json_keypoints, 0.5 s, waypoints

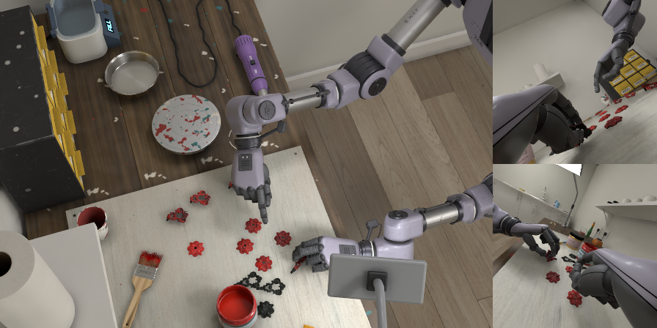R 666 -4 828, -5 34 -94, 50 82 27, 0, tips 33 79 95, 26 110 121, 5 40 64, -11 38 59, -27 36 55. L 643 152 802, 75 -33 -57, -55 17 -82, 7, tips 14 -35 123, 21 -56 125, 5 -59 125, -12 -42 57, -28 -40 52. Base. Camera 952 748 2402, -16 -47 -87, -91 40 -5
{"right": {"points": [671.4, -44.4, 940.8, 660.8, -12.0, 825.4, 670.9, 4.4, 830.8], "thumb": [32.9, 78.6, 94.7], "index": [26.4, 110.0, 121.3], "middle": [5.0, 40.5, 63.8], "ring": [-11.2, 37.7, 59.1], "little": [-26.9, 36.5, 54.6]}, "left": {"points": [553.2, 191.5, 870.1, 636.0, 154.0, 790.5, 651.0, 149.5, 813.0], "thumb": [14.3, -34.9, 123.4], "index": [21.2, -55.8, 124.9], "middle": [5.0, -58.8, 125.3], "ring": [-11.7, -42.2, 56.8], "little": [-27.6, -39.7, 51.8]}, "base": [0.0, 0.0, 0.000]}

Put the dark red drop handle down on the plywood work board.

{"right": {"points": [671.2, -44.1, 940.6, 660.7, -11.7, 825.1, 670.7, 4.7, 830.5], "thumb": [33.7, 78.3, 95.2], "index": [26.5, 110.2, 121.2], "middle": [5.0, 40.5, 63.7], "ring": [-10.8, 37.2, 59.8], "little": [-26.7, 36.5, 54.5]}, "left": {"points": [521.8, 202.1, 893.5, 597.8, 166.6, 803.7, 626.4, 157.9, 846.7], "thumb": [15.1, -20.4, 124.0], "index": [22.4, -70.0, 125.2], "middle": [5.0, -70.3, 125.3], "ring": [-11.5, -39.8, 64.8], "little": [-27.4, -37.2, 58.4]}}
